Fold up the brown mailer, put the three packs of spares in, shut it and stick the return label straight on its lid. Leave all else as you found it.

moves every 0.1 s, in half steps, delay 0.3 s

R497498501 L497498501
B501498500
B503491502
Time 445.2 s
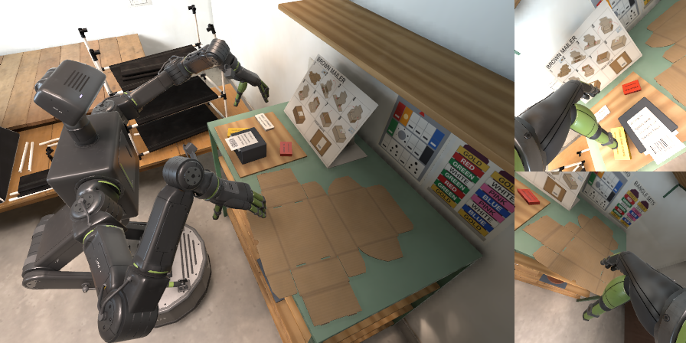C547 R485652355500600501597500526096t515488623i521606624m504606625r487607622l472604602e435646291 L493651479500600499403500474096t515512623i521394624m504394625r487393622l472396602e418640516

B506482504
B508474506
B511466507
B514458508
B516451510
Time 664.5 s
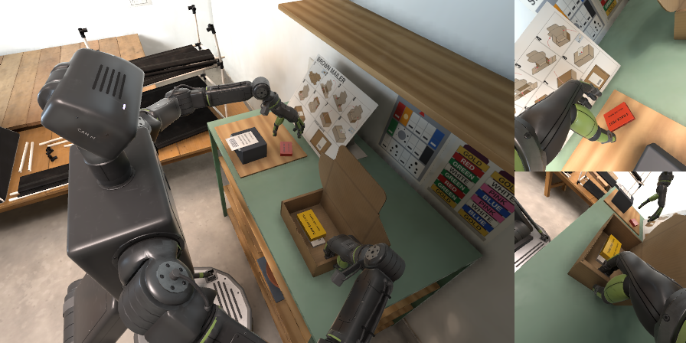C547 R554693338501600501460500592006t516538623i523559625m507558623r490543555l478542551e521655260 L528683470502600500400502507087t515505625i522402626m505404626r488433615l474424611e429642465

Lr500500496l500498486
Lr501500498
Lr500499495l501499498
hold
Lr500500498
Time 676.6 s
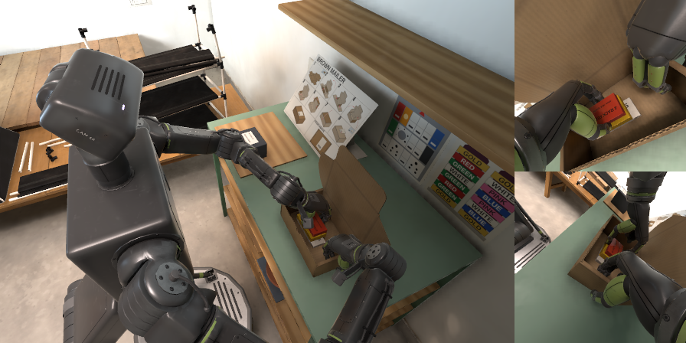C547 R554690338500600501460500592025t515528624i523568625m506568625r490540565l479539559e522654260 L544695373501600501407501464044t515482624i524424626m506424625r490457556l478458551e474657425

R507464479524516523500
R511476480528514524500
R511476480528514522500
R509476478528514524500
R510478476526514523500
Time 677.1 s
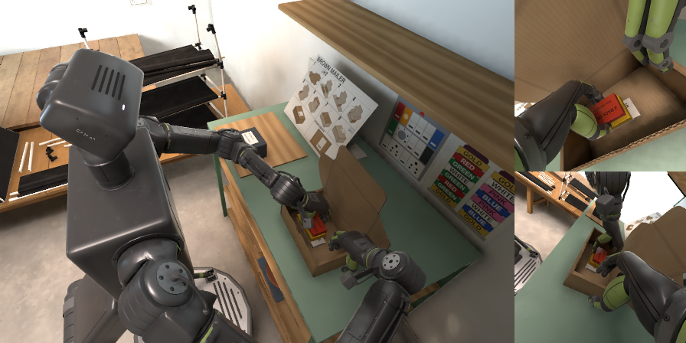C547 R555677334488598514474483595048t515515624i523578625m506578625r490540566l479539559e520652254 L544695373501600501407502464044t515482624i524424626m506424625r490457556l478458551e474657425

R512478477526514523500
R513476475526514523500
R513476473526514523500
R514476471528514522500
R514476471528514522500e485508489
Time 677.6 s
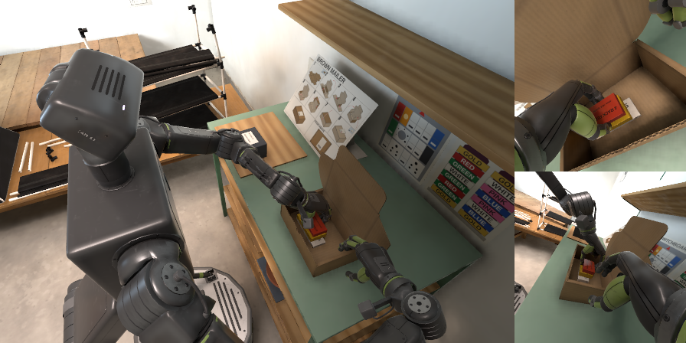C547 R558671329471587541493455589048t515515624i523578625m506578625r490540566l479539559e515655249 L544695373501600501407502464044t515482624i524424626m506424625r490457556l478458551e474657425

R516476472526514523500
R515476473526514523500
R516478476526514523500
R518480478526514523500
R520480484528514524500e488532517
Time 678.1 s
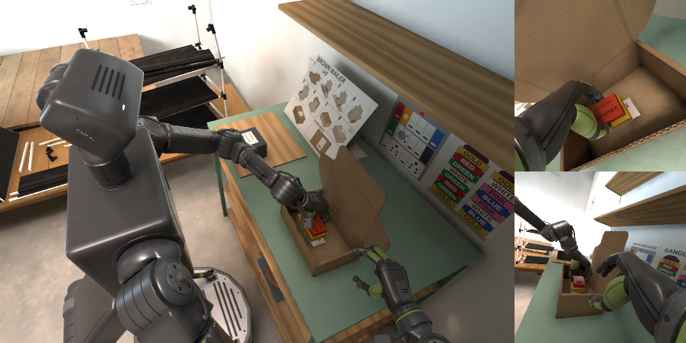C547 R562663322462566565515435574048t515515624i523578625m506578625r490540566l479539559e511657246 L544695373501600501407502464044t515482624i524424626m506424625r490457556l478458551e474656425

R521480488528514524500e487544532
R522482490526514523500e487542534
R523482493527514521500e489538534
R528482499527514521500e492534535 Li497517496m500513496
R535480514525514521500e503530549
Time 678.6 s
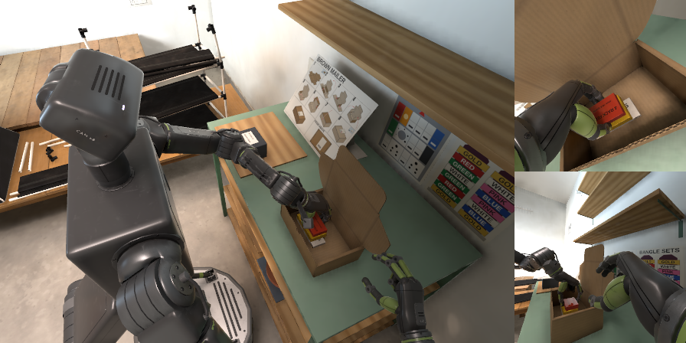C547 R567657317460537584540425553048t515515624i523578625m506578625r490540566l479539559e507665250 L544695373501600501407502464044t515482624i524424626m506424625r490457556l478458551e474657425

R545478530523512520500e515520558
R550478546520510517500
R549480550515508511500
R531486533508506507500
hold
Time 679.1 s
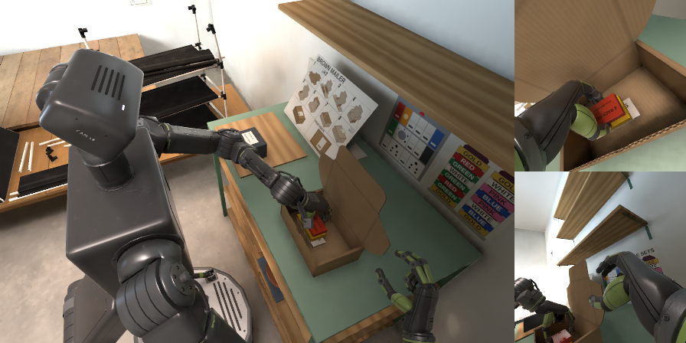C547 R578651320466507594561426527048t515515624i523578625m506578625r490540566l479539559e508673264 L544695373501600501407501464044t515483624i522424625m506424625r490457556l478458551e474657425

R497496501
hold
R496498507
R486498537
R475498570
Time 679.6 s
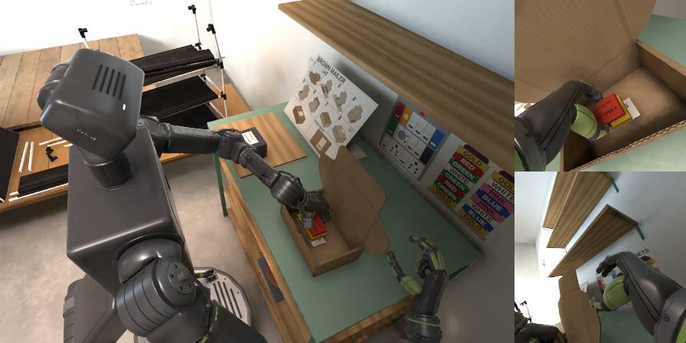C547 R584648325469500595566427521048t515515624i523578625m506578625r490540566l479539559e511673268 L544695373501600501407501465044t515483624i522424625m506424625r490457556l478458551e474657425

R467498586
R467498586t500506500i500495500m500495500e484522528
R470498577501500498500e487518525
R476500566e491514527
R482502553t500503499i500499500m500499500e494510523
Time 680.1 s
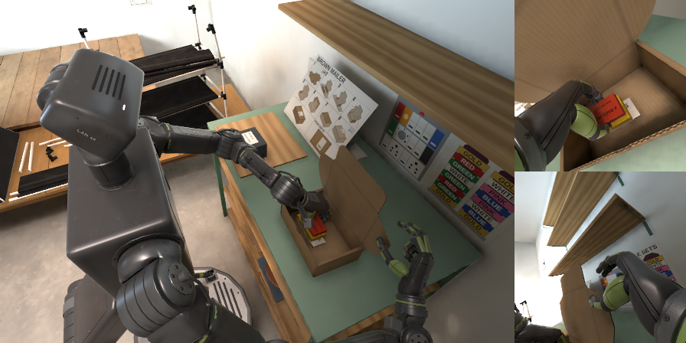C547 R579648340469500595566428521048t515515624i523578625m506578625r490540566l479539559e507678274 L544695373501600501407501464044t515483624i522424625m506424625r490457556l478458551e474656425

R487502538501500496500t500509498i500496499m500496499r500500498l500500499 Lt503472493
R487498519509502473500t500503500i500499500m500499500r499500500l501500500
R485492506514504450500t500508499i500496500m500496499r500500498l501501498
R485492499516506438500t500495501i500501501m500501501r500500501l500500501
R484492499517508436500l500500501 Lt503472493
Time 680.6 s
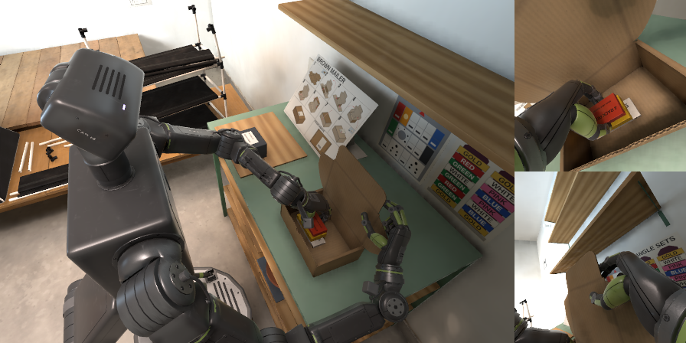C547 R574649353469500595564427521035t515523624i523573625m506573625r490540566l478539559e505680279 L544695373501600501407501464044t515483624i522424625m506424625r490457556l478458551e474657425

R482492498517510436500t499494501
R480494497513514435500t496496500i501501500 Li500516496
R482496498512518432500
R481498500510518432500t491498500i502501500e515488507
R480502502508518431500t487498500e515488501
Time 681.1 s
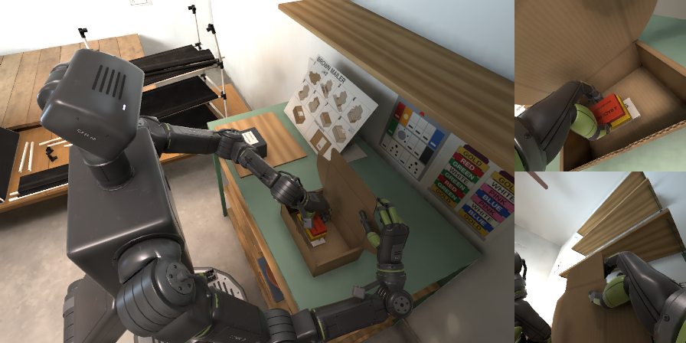C547 R571648353476500597520402505035t520522624i523572626m506572625r490540566l479539560e509679289 L544695373501600501407501464044t515483624i522424625m506424625r490457556l478458551e474657425

R482504504505518428500t484497501
R484508505503518427500t483497500i502500500
R484510505502514429500t484496501i502499500
R487512502502508431500t483496500
R490514499499502434500t490499500i501498500m500499500
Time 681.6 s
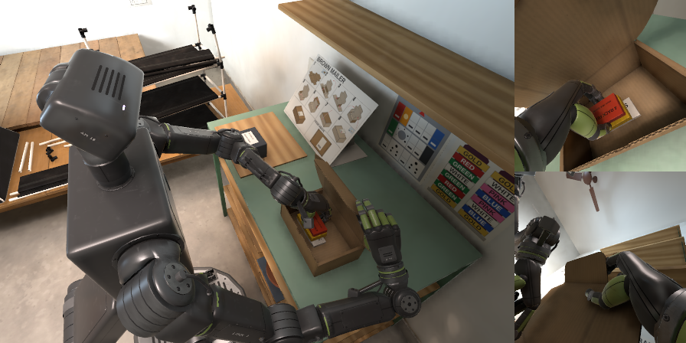C547 R567648352492501600462408498035t525523624i523574626m506572625r490540566l479539560e511676291 L544695374501600501407502464043t515482624i524424625m506424625r490457556l478458551e474657425

R494518498498500436500t498509498i500495499m500496499r500500499l500500499
R498518499499500441500t503517496i499491498m500492498r500500497l501500497
R500516500498498449500t504520494i499488498m500490497
R501516498499498460500i499489498r500500497l501501497
R501508498499500477500t502510497i499488498m500494498r500500497l501500497
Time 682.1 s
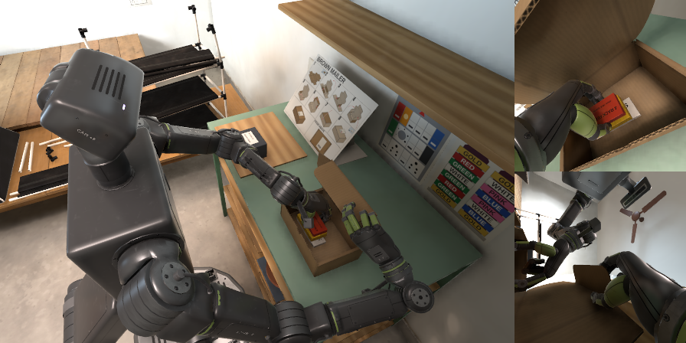C547 R564652353500500600416445500034t513524624i524575626m506571625r490540566l479539560e516672291 L544695374501600501407501464043t515482624i524424625m507424625r490457556l478458551e474657425

R499502497499500497500t500504499i500491498l500500498
R497490495498500533500t500497502i500495499m500500501r500500499l501500500
R499480491499502567500t499486504i501501500m500508503r500500502l500500503e479522493
R503476480499502584500t498479504i501505500m500513503r500500504e470532488
R509474467500502589500i501504501m500510502r500500504l500500504e463536484
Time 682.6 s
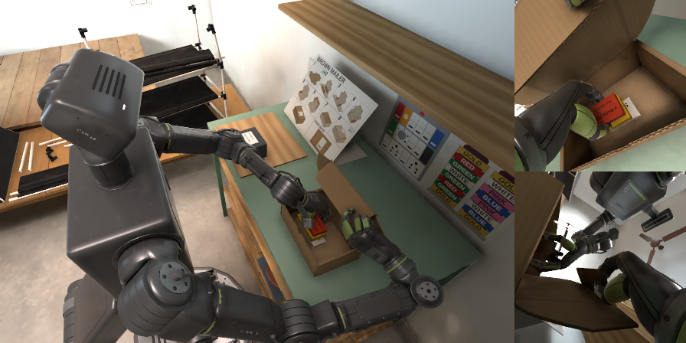C547 R564654353500500600404471500005t517543619i523567625m506560622r490540561l479539555e518669291 L544695374501600501407501464043t515482624i524424625m507424625r490457556l478458551e474657425

R517478455502502589500t499487502i500506501m500509501l500500502e461538477
R523482442502502589500i500505500r500500502
R530488434502502589500t500494500i500506499m500505500
R535492432503502587500
R541500434503502587500i500501500
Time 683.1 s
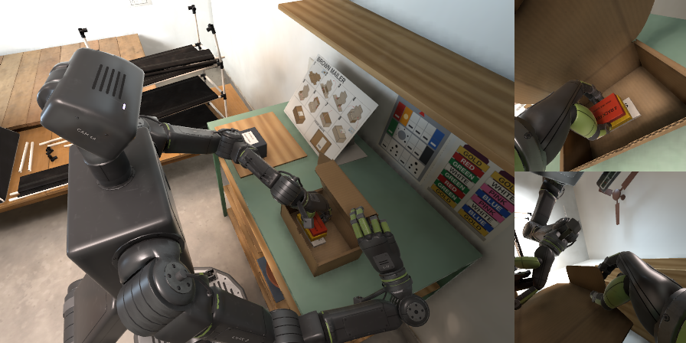C547 R567649347500501600447415501036t515522624i524574626m506572625r490540565l479539559e511677287 L544695374501600501407501464043t515482624i524424625m507424625r490457556l478458551e474657425

R543508434501504587500i500498500e465512442
R544518443501504587500e468506439
R547526454501502587500e473498441
R549532474501502585500e482492446
R547538490501504585500e490484446
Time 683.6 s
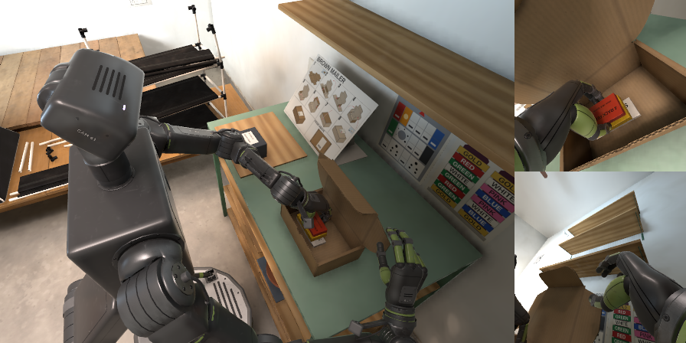C547 R577649329500502600524403502046t515517624i524579625m506577625r490540566l479539559e501683275 L544695374501600501407501464043t515482624i524424625m507424625r490457556l478458551e474657425

R545540504501504587500e498474442
R540542513499502586500e511460436
R531540521499502586500e523440430
R524536523495502578500e538418428
R516520522470490545500e558400446
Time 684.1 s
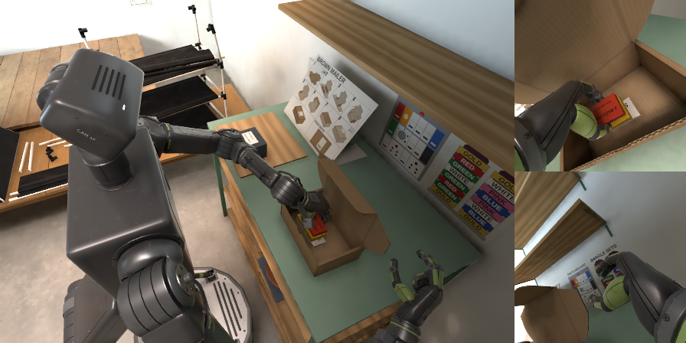C547 R590658323499500600587450501046t515516624i524577625m506577625r490540566l479539559e497679259 L544695373501600501407501464043t515482624i524424625m507424625r490457556l478458551e474656425

R509504518448476510500
R506496506459480497500
hold
hold
hold
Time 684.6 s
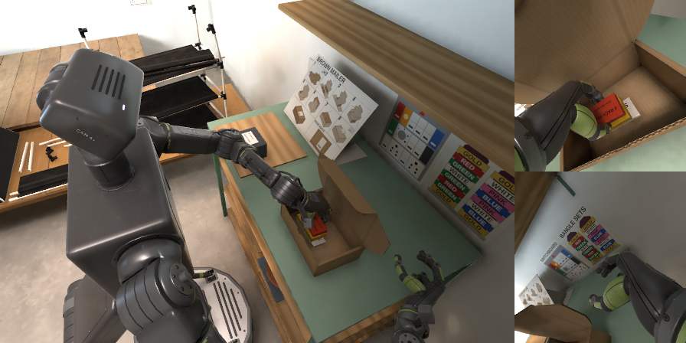C547 R596666329490518598599500511046t515516624i524577625m506577625r490540566l479539559e509659245 L544695373501600501407501464043t515483624i524424625m507424625r490457556l478458551e474656425

hold
hold
R496498505
R496498507
hold
hold
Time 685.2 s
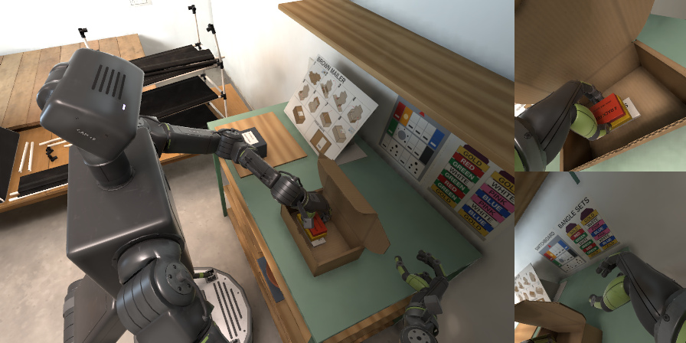C547 R596666328487526596599500514046t515516624i524577625m506577625r490540566l479539559e511656245 L544695373501600501407501464043t515483624i524424625m507424625r490457556l478458551e474656425

hold
R487500525500498500500
R475502544500496500500
R463504536
R453502514
R444504496
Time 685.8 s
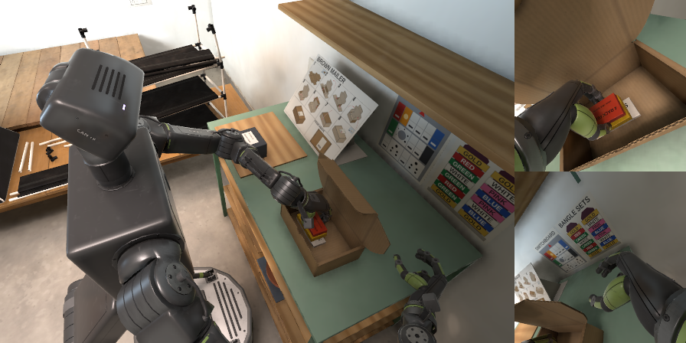C547 R594667333485525596599500515046t515516624i524577625m506577625r490540566l479539559e511656246 L544695373501600501407501464043t515483624i524424625m507424625r490457556l478458551e474656425

R440504491
R437506498
R439508507t501498500 Lt505472494i498516497
R441506518t501497501e485484476
R447502533t501495501e499480485
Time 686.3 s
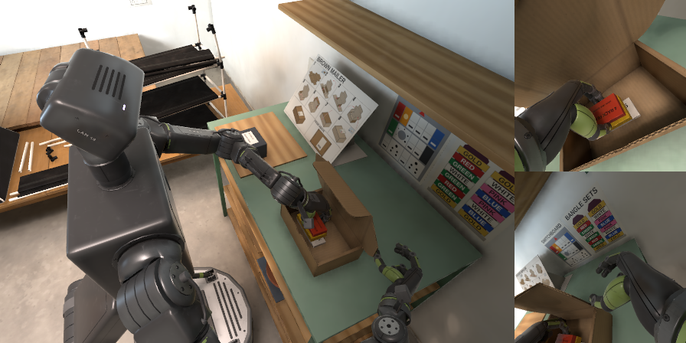C547 R583668334485526595599500515044t514518624i524577625m506577625r490540566l479539559e506655239 L544695373501600501407501464043t515483624i524424625m507424625r490457556l478458551e474656425

R465492547500498500500t501494501e521472501
R483480558t500493501
R502472558
R512472552t501496500
R522476549t501498500
